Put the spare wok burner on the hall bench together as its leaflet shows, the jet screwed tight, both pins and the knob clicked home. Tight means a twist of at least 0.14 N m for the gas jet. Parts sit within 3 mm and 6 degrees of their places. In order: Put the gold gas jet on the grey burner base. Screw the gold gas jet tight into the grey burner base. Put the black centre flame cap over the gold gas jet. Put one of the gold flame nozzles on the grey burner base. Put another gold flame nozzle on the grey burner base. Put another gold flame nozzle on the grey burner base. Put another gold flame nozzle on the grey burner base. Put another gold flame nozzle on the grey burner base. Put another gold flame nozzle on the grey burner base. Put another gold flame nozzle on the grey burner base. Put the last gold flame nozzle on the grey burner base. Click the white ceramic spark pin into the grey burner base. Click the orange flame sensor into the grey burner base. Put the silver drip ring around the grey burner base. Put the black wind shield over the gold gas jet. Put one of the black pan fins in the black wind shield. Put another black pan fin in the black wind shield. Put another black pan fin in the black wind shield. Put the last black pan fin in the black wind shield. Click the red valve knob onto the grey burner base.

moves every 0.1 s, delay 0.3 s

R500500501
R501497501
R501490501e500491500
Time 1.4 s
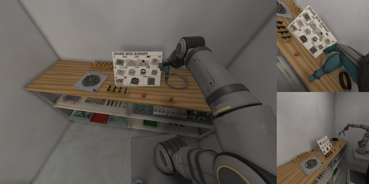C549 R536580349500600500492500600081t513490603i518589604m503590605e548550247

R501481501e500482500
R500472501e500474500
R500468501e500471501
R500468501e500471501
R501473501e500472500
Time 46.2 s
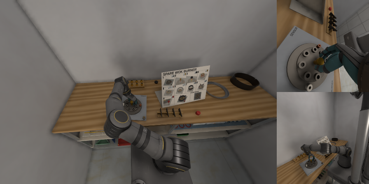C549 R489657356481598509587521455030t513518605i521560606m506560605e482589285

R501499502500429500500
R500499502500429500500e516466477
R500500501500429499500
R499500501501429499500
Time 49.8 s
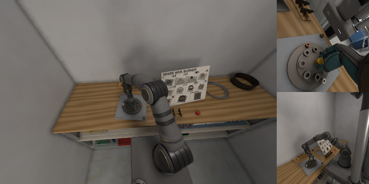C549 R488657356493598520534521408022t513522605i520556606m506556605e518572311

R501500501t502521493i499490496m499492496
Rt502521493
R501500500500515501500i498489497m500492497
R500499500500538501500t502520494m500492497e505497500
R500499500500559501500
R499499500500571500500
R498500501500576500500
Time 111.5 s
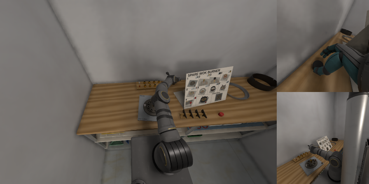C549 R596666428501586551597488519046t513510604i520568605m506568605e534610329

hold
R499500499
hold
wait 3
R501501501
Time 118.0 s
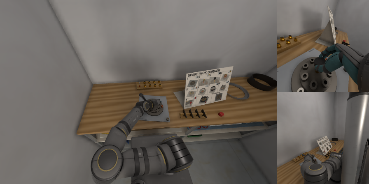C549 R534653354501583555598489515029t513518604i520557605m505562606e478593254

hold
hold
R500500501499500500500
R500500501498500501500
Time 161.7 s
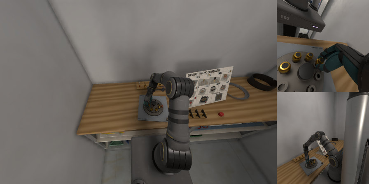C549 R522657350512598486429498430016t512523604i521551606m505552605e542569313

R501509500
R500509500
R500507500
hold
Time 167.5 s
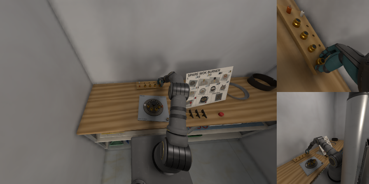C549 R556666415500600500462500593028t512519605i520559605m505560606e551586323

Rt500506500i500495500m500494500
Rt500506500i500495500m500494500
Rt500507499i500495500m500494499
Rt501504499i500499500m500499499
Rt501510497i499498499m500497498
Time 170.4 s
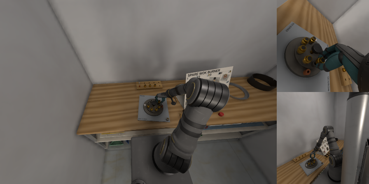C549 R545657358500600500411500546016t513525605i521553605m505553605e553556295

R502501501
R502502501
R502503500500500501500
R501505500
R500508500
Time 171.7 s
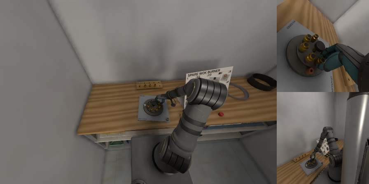C549 R545661358499600500411499546016t512525605i521553605m505553605e555558297

Rt500499500i500501500m500501500
Rt500499500i501501500m500501500
Rt500498500i501502500m500502500
Rt500498500i500502500m500502500
Rt500497500i500503500m500503500
Ri500503500
Ri500502500
hold
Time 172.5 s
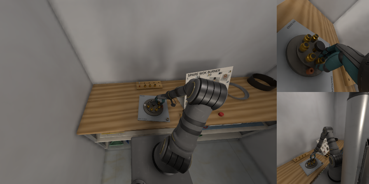C549 R545661358499600500411499546021t512522605i521556605m505555605e555558297

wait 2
R500497501
R500482503
R500468509500501500500
R500467530500506500500i500499500m500501500
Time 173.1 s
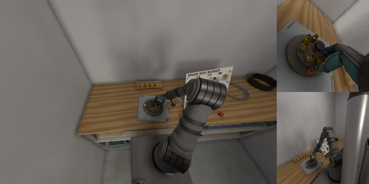C549 R545661358499600500411499546026t512520605i521558605m505557606e555558297

R499477553500511500500t501500500
R499489571500516500500t501501500
R498496579500519500500
R498499582500522499500
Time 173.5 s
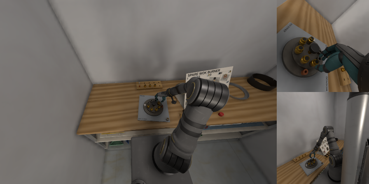C549 R545654361499600500412499548026t512520605i521558605m505558606e553556295

R498500582500523499500
R497504581501522499500
R498509576501520499500
R498519559501515500500
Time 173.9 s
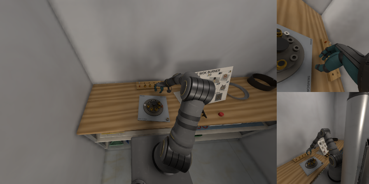C549 R545651384499600499423500563025t513520605i521557605m505558606e552563306

R498526539501511500500i499501501
R499523520
hold
hold
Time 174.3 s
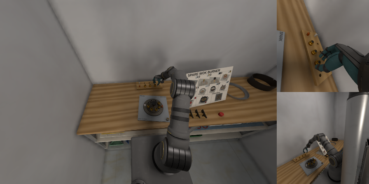C549 R544654408500600499439501579025t513521605i521557605m505558606e549578319

hold
hold
hold
R500502500t500498500i500501500m500501500
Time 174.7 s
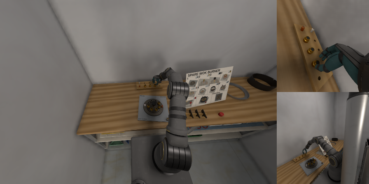C549 R544659413500600499443500582026t513521605i520558606m505558606e549584322

R501505500
R501515500
R501523500
R500521500
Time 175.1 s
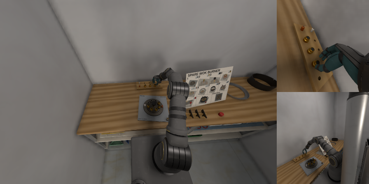C549 R544660413500600500443500582027t513520605i520559606m505559606e549584322

R500513500501501500500
hold
hold
Ri500500499
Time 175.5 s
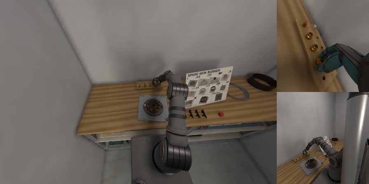C549 R544666413500600500443500582028t513519605i520559606m505559606e549587323

hold
Rt500506500i500494500m500494500
Ri500496500
Ri500495500m500494500
Rt500507500i500494500m500494500
Rt500507499m500494499
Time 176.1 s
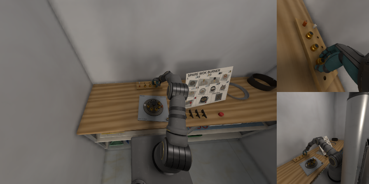C549 R544666414500600500444499583027t513519605i520558605m505558606e549587324

Rt500505499i500499500m500498499
Rt501511497i499497499m500496498
Rt501516495i499495498m500494497
R500494500500499500500t501518494i499493497m500493496
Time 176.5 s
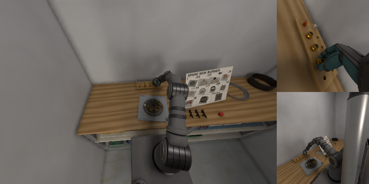C549 R544666414500600500444500583018t513522606i520552606m505552606e549586324

R499479499500497500500t501518494i499492497m500491496
R496468488500491500500t501517495
R489465470500483500500e499467482
R483473454500474500500
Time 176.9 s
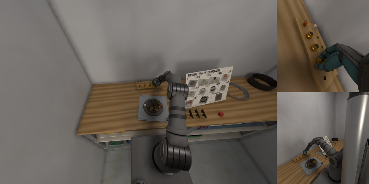C549 R544666413500600500443500582016t513524605i520553605m505553605e549586323

R478484443500467500500
R477492438499462500500
R477497437499460500500
R476498437499458500500
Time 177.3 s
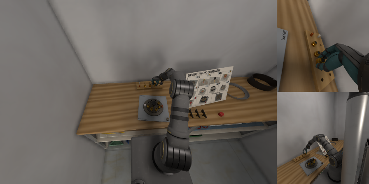C549 R540656404500600501428500570016t513524605i520553605m506552605e549578319

R476499437499458501500
R476499437499460501500
R476500437499463501500
R479502444499470500500
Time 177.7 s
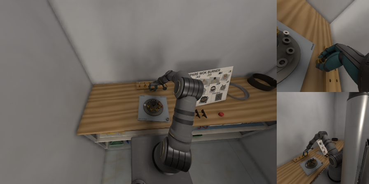C549 R533654384501600501406500533016t513524605i520553605m506552605e551569312

R484507455499478500500
R489508470499486500500
R494507483499492500500
hold
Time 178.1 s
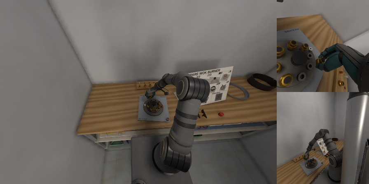C549 R525655365500600501400500495016t513524605i520553605m506552605e550563306

hold
hold
hold
R501500500500500501500
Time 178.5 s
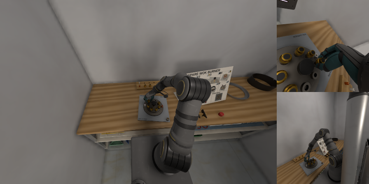C549 R523657359500600500401500485016t513524605i520553605m506552605e549562305

R502500500501500502500
R502501500
R501503500
R500506501
R500508501
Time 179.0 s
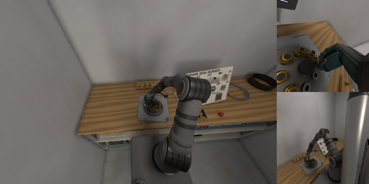C549 R523657359499600501401499485016t513524605i520553605m506552605e550562305

R500509500
R500509500
R500507500
hold
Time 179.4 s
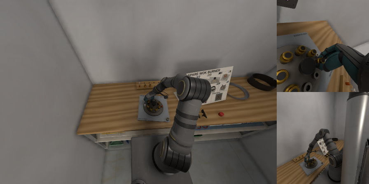C549 R523659359498600501401499485016t513524605i520553605m506552605e550563305

hold
hold
Rt502513497i499493498m499493498
Rt500504499i500498499m500498499
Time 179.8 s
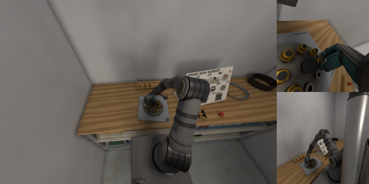C549 R523661359499600501401499485016t513524605i520553605m506552605e551564307

Rt500499500i500501500m500501500
R501500500t500499500i500502500
Rt500498500i500502500m500502500
Rt500498500i500502500m500502500
Rt500496500i500503500m500504500
Rt500498500
hold
Rt500501500
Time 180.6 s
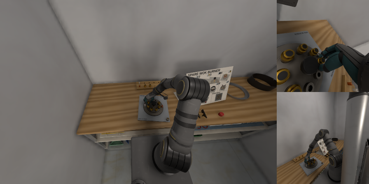C549 R523661359499600501401499485022t513521605i521556605m505555606e551564307

hold
Ri499500500
R500497501500501500500
R500485504500505500500
R499472512500510500500
R498469531500518500500
R496475551500525500500
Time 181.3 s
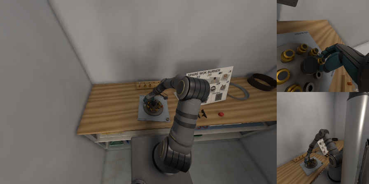C549 R523661359499600501401499485026t513520605i520558605m505558606e551564307

R495485567499532500500
R494493574499536500500
R494497576499538500500e485524527
R493500577500538500500
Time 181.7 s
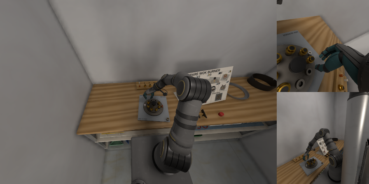C549 R523653367499600501400499502026t513520605i520558605m505558606e549562305

R493505575501536499500
R494510571501532499500
R496519554501524500500
R497525535501517500500
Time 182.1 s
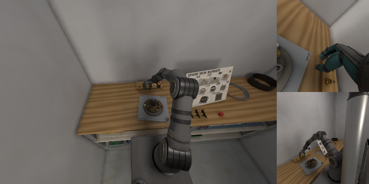C549 R521651391499600499409500541026t513520605i520558605m505558606e546570313

R499522517501510500500
hold
hold
hold
